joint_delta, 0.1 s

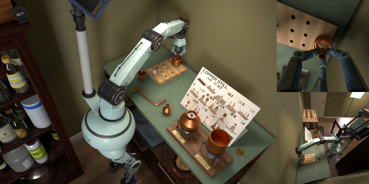R joints -15 55 47 -1 73 26, 654 176 1010, 0 0 -100, 98 -18 0, 15, tips 0 -17 146, 13 7 146, -13 8 146. Torso joints 318. Base. Camera -386 -792 2157, 38 54 -75, 82 -57 0

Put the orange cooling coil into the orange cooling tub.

R500497497500506500486t500513493i484491490m517490490 B500500500
